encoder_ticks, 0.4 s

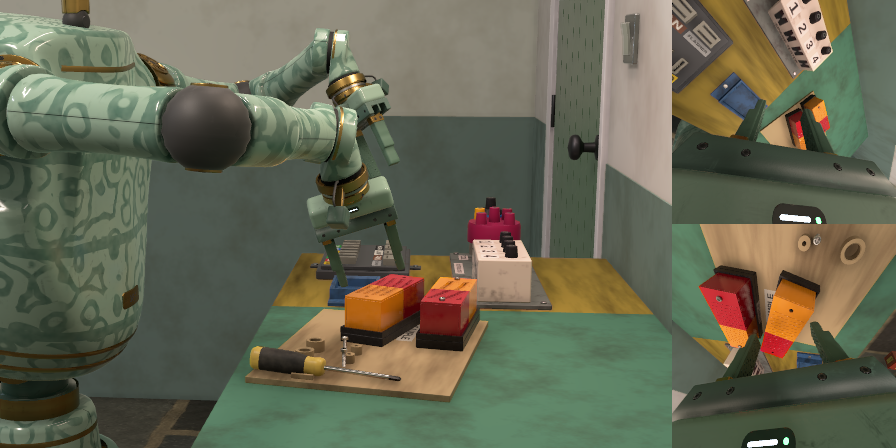R joints 98 24 -96 104 97 -72 -1, 501 11 109, 21 36 -91, -94 -19 -30, 71. L joints 67 73 -40 125 112 -101 -56, 478 307 218, 45 -20 -87, 60 -65 46, 50. Torso joints 280. Base. Camera 691 -1354 414, -17 97 -17, 99 17 0
3167,2318,959,3227,3157,1224,2036,71,2810,2874,1595,3476,3321,904,1414,50,280,0,0,2048

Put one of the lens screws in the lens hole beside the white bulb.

3177,2401,943,3355,3083,1181,1754,31,2810,2874,1595,3476,3321,903,1414,50,280,0,0,2048
